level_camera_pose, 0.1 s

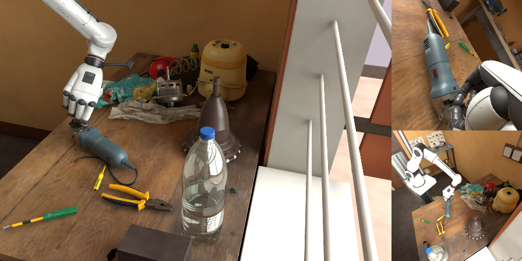R -356 685 1032, -29 96 -1, -2 -1 -100, 0, tips 24 55 155, 26 77 157, 9 62 102, -14 57 91, -30 55 82. Base. Camera 1511, 2 56 83, 100 -3 0
R411671508471596499498499400000t500500500i500500500m500500500r500500500l500500500 B500500500

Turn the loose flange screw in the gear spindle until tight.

R411671508472596509464499407000t501507497i501494497m500500495r500500496l501501496
